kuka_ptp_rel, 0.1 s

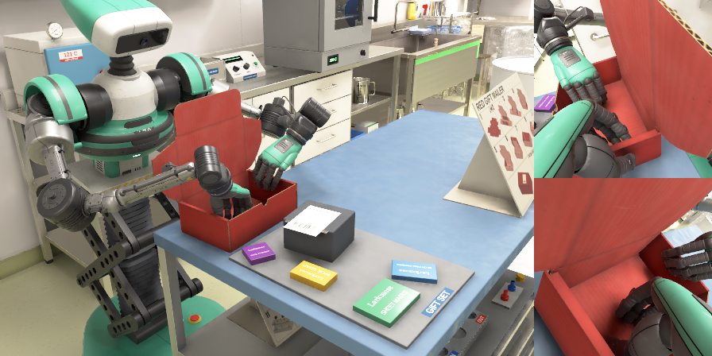R joints 67 23 -48 83 90 -96 -66, 498 -36 868, 1 0 -100, -44 90 0, 26, tips 16 26 125, 21 68 126, 4 67 125, -12 67 122, -27 70 109. L joints 62 41 -39 92 104 -99 -33, 452 138 914, -40 -5 -91, -8 100 -2, 10, tips 15 -33 124, 21 -59 125, 4 -58 124, -14 -58 123, -27 -58 109. Torso joints 191. Base. Camera 1279 -708 1424, -64 66 -39, 73 68 -3

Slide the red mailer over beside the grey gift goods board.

R: PTP_REL {A1 0.02, A2 -0.04, A3 -0.03, A4 0.03, A5 -0.03, A6 0.01, A7 0.07}
R: GRIP(30.1)
R: SET_thumb({thumb_x -1.3, thumb_y -0.5, thumb_z -0.5})
L: PTP_REL {A1 0.04, A2 1.74, A3 2.32, A4 2.85, A5 -1.56, A6 2.57, A7 -2.14}
L: GRIP(19.3)
L: SET_thumb({thumb_x 0.1, thumb_y 5.1, thumb_z 0.0})
L: SET_index({index_x 0.0, index_y -5.7, index_z 0.9})
L: SET_middle({middle_x 0.0, middle_y -5.8, middle_z 1.0})
L: SET_ring({ring_x -0.1, ring_y -7.9, ring_z -0.1})
L: SET_little({little_x 0.0, little_y -6.4, little_z 0.0})
